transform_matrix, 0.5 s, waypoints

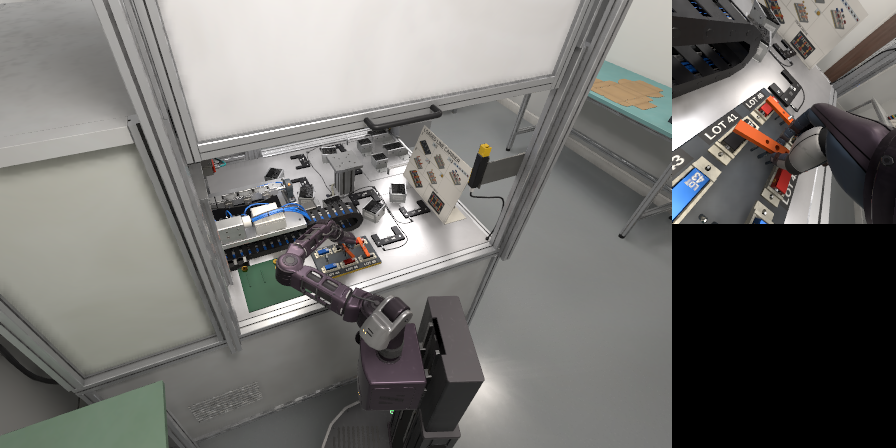R 129 -605 71, 0 0 -100, -91 -42 0, 3, tips 13 27 104, 16 49 106, 5 38 52, -8 36 47, -18 35 43. Base. Camera 200 480 1252, -2 -72 -69, -100 3 0
matrix: 0.418 -0.908 -0.001 0.129 -0.908 -0.418 0.004 -0.605 -0.004 0.000 -1.000 0.071; gripper: 0.003; thumb: 0.013 0.027 0.104; index: 0.016 0.049 0.106; middle: 0.005 0.038 0.052; ring: -0.008 0.036 0.047; little: -0.018 0.035 0.043
base: 0.000 0.000 0.000

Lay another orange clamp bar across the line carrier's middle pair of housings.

matrix: 0.418 -0.908 0.000 0.129 -0.908 -0.418 0.004 -0.606 -0.004 -0.001 -1.000 0.066; gripper: 0.000; thumb: 0.014 0.042 0.099; index: 0.015 0.035 0.100; ring: -0.008 0.035 0.047
